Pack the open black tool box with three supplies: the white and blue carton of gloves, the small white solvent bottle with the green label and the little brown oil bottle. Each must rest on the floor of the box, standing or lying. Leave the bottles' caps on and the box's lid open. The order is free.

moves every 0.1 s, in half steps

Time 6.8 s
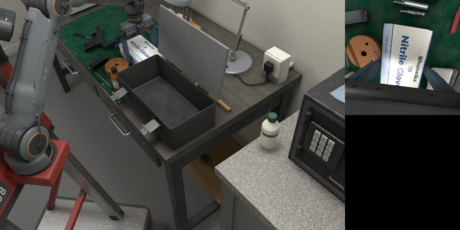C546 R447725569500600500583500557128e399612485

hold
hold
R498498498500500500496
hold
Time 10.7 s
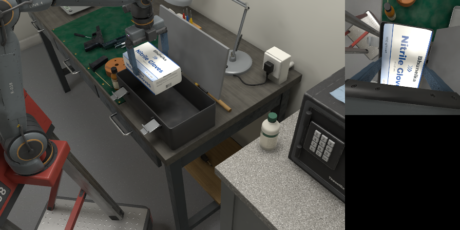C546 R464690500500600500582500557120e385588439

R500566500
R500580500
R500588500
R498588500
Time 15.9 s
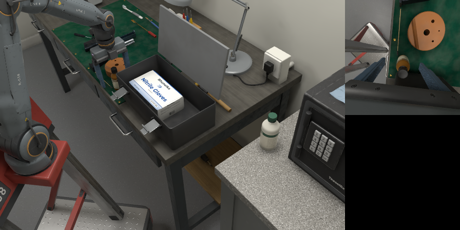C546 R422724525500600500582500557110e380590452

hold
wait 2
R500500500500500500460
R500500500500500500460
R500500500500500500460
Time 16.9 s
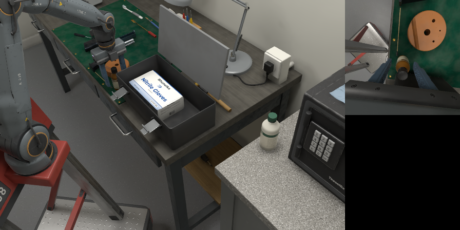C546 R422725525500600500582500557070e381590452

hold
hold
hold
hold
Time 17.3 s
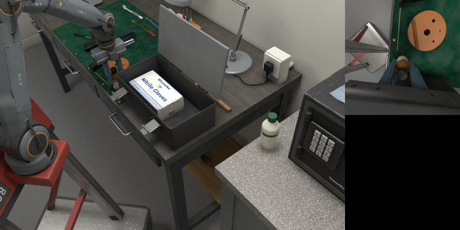C546 R422725525500600500582500557040e381590452

R500498500500500500497
hold
hold
hold
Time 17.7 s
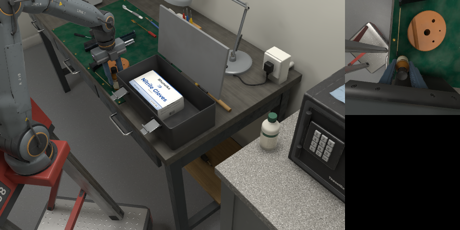C546 R422725525500600500582500557040e381590452

hold
R500474500500500500506
R500446500
R500420498
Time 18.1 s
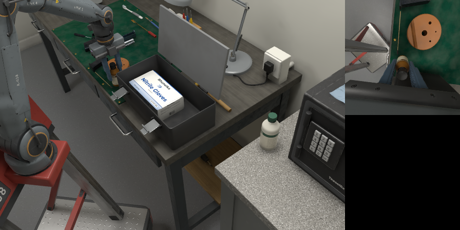C546 R422717525500600500582500557040e379589449

R502406498
R507396495
R515400487
R533414471
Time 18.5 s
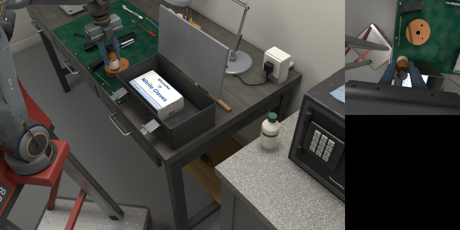C546 R425695523500600500582500557040e374587440

R551432457
R562458442
R567482430
R572498423
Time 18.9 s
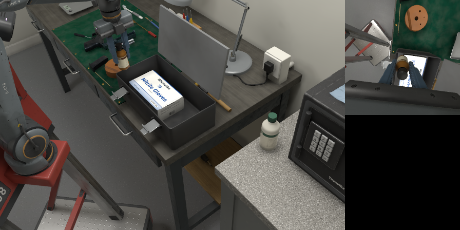C546 R438688510500600500582500557040e373586434

R572502421
R570506423
R570508423
R570508421
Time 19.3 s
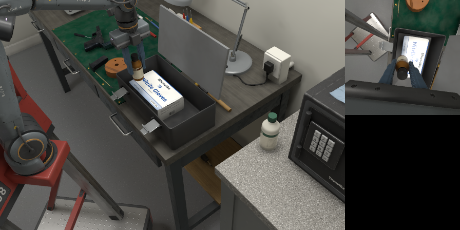C546 R453689493500600500582500557040e374586431

R570508421500500500500
R568510420
R568512422
R568510424
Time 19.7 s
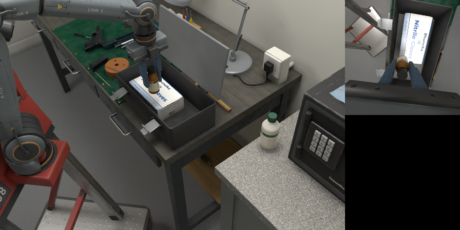C546 R466691478499600501582500557040e378586431

R564508428
R550506441
R536506457
R520504480
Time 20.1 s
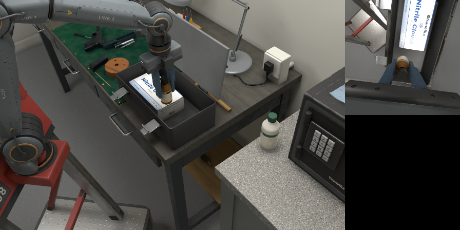C546 R478692465500600500582500557040e384587431

R507500495
hold
hold
R498528500
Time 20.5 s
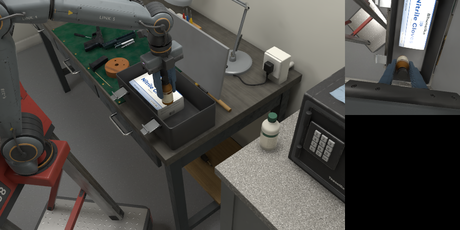C546 R478693465500600500582500557040e385587431

R500560500
R500586500
R500598500
R500598500
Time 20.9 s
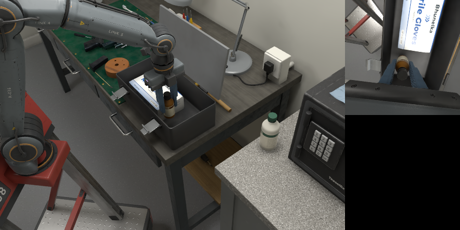C546 R478712465499600500582501557040e391589433

R500586500
R498564500
R498542500
R500518500
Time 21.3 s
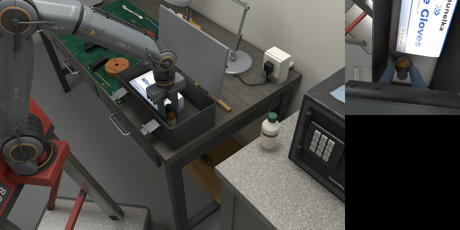C546 R478724464500600500582500557040e398591436

hold
R500502500
hold
R500504500500500500519
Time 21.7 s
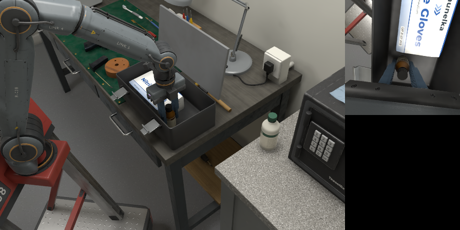C546 R478724465500600500582500557040e398591436

hold
hold
hold
hold
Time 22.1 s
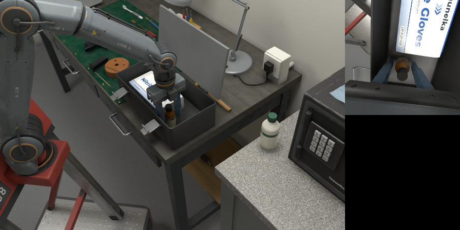C546 R478725465500600500582500557059e399591436

hold
R500498500
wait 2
R500472500
R500442500
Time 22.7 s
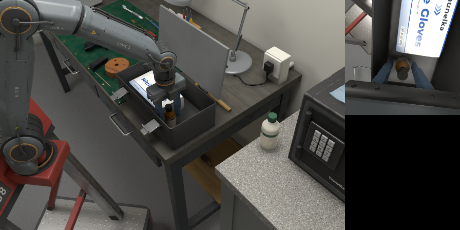C546 R478723465500600500582500557059e397591436

R500414500
R504402498500500500504
R520402484
R543416470498500498513
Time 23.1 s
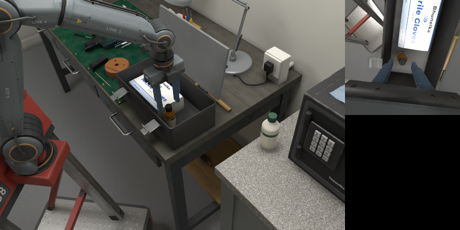C546 R480703463500600500582500557059e389588432

R567440455494500497500
R580462444494500497508
R589476437494500497500
R589476437494500495508
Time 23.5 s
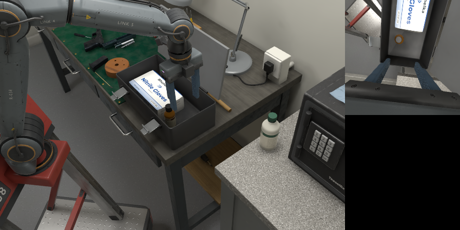C546 R496693452502600497582500557080e397590431

R591476439492500495500
R592478441492500495510
R596484447494500495500
R599488454493500493509
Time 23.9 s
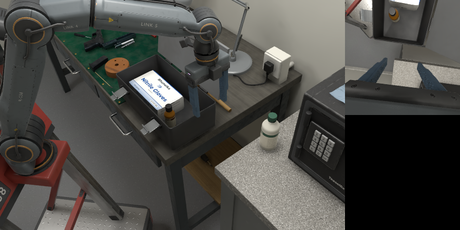C546 R516688439505600493582500557098e411596430

R604494464493500493500
R607500475492500495509
R610508483492500495500
R609514495493500493509
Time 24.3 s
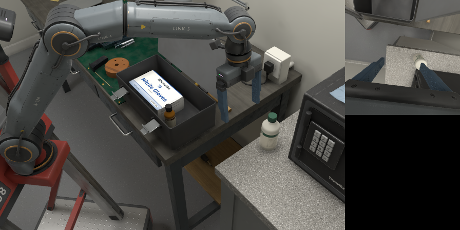C546 R539687433508599487582501557116e429607431

R604520506495500493500
R597524514495500493503
R579522516
R555518514496498496500
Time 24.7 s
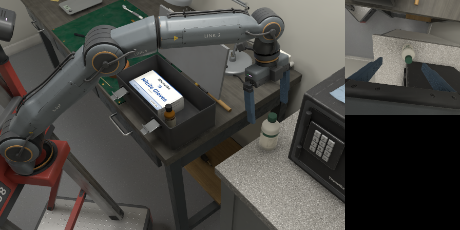C546 R559692435510598484582501557128e447625434

R527508507
hold
hold
hold
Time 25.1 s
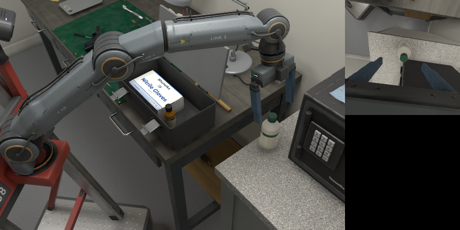C546 R563693436512598483582500558128e450629435

R502524500
R502552500
R502580500
R500588500
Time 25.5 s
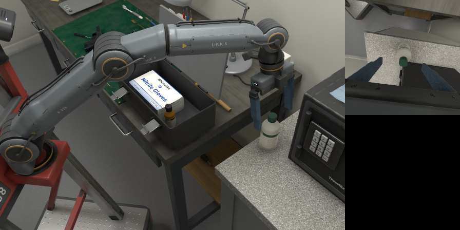C546 R563703436512598483582500558128e450629435

R500590500
R500580500
R500564500
R500546498
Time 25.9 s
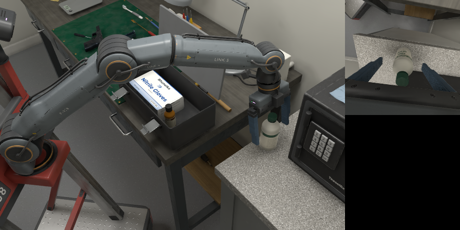C546 R563721436512598483582500558128e452632435

R500522498
hold
hold
R500500500
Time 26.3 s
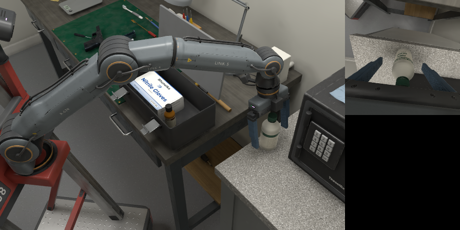C546 R563723436512598483582500558128e452632435

R500500500500500500460
R500500500500500500460
R500500500500500500460
R500500500500500500460
R500500500500500500460
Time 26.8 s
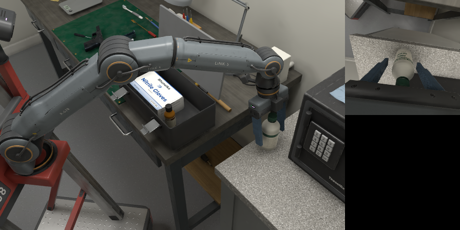C546 R563724436512598483582500558084e452632435

R500500500500500500470
hold
R500500500500500500496
hold
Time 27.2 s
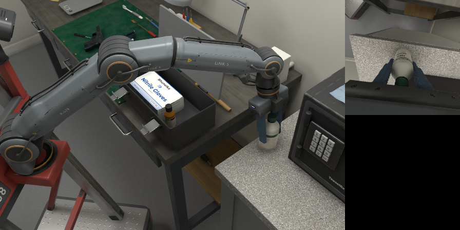C546 R563723436512598483582500558057e452632435

hold
R500472500
R498442500
R494414501
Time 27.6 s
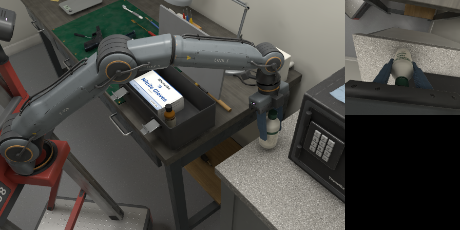C546 R563718436512598483582500558056e451631435

R490400501
R474396501
R458402502
R439412508
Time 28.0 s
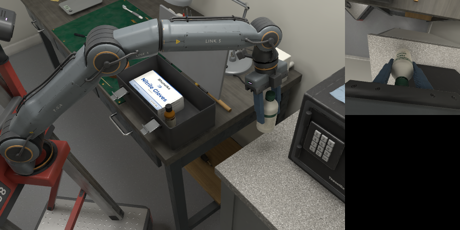C546 R558697436512598483582500558056e444622435

R426424513
R414440519
R407454527
R402466534
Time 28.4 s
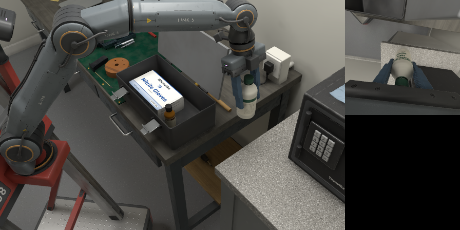C546 R540683441513598483582499558056e427606435

R402476538
R402482538
R399486540
R399486542
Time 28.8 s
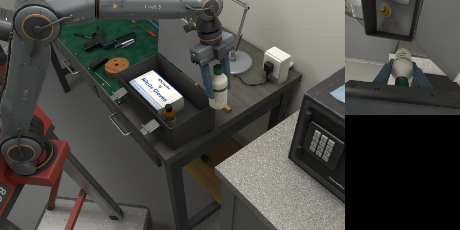C546 R518679449513598483582499558056e408595435

R401492542
R410508537
R422528532
R450540521
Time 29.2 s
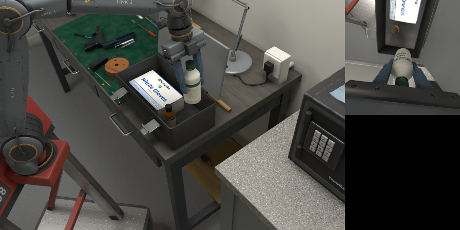C546 R499681457513598483582499558056e393589434

R477542510
R494528503
hold
hold
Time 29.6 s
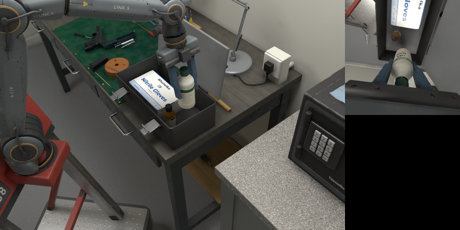C546 R496688459512598483582500558056e393589435

hold
R500520498500502500500
R500544498
R500566498
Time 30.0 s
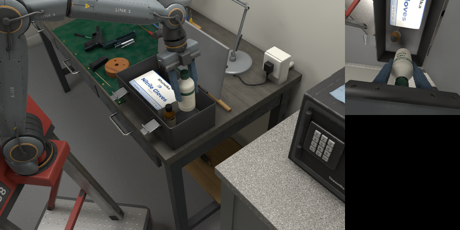C546 R496692458512598483582500557056e394590435

R500576500
R500586500
R498584500
R500572500
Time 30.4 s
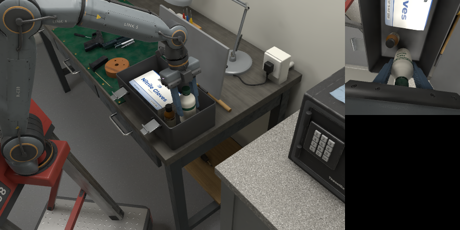C546 R496710458512598483582500557056e400592437

R500556500
R498542500
R498528500
R500514500
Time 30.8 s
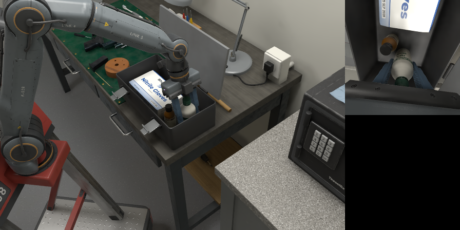C546 R496720458512598483582500557057e404594439

hold
hold
R500504500500500500518
hold
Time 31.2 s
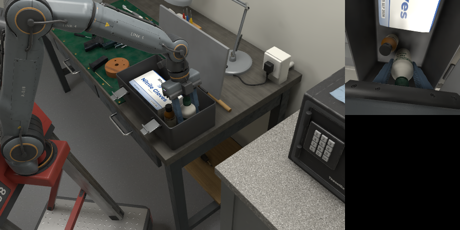C546 R496720458511598483582500557056e405594439

hold
hold
hold
hold
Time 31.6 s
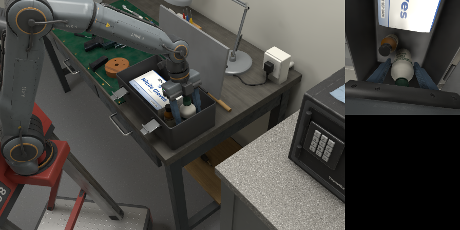C546 R496721458512598483582500557074e405594439

hold
hold
R500478500
R500454500
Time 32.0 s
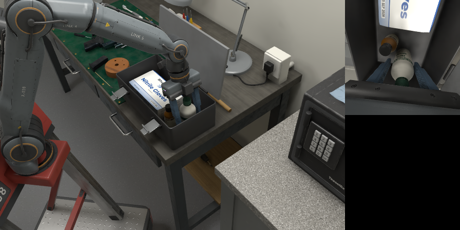C546 R496719458511598483582500557074e404594439

R500432500
R500420500
R500412500
R502412500
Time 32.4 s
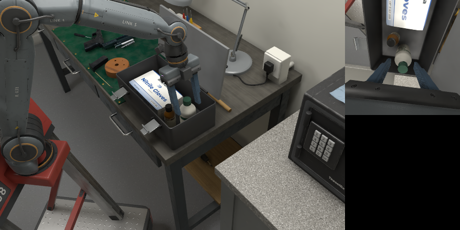C546 R496703458512598483582500557074e397591436

R500414500
R500420500
R500438500
R500458500
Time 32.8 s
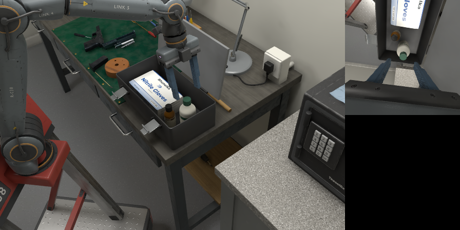C546 R496686458512598483582500557074e392589434

R500478500
R500492500
hold
hold
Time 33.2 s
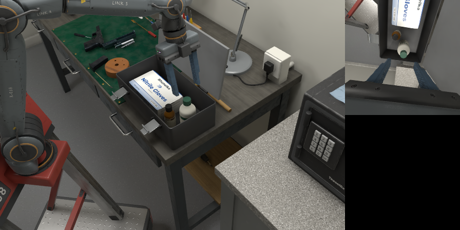C546 R496683458512598483582500557074e392589434

hold
hold
hold
hold
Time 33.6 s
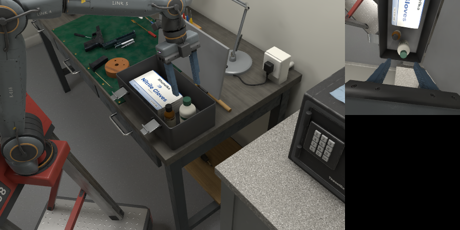C546 R496683458512598483582500557074e392589434

hold
hold
hold
hold
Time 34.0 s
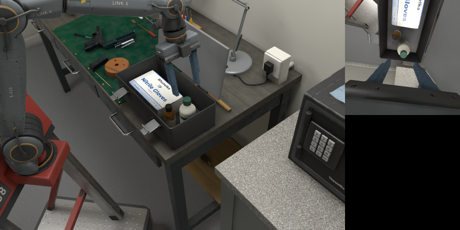C546 R496683458512598483582500557074e392589434

done
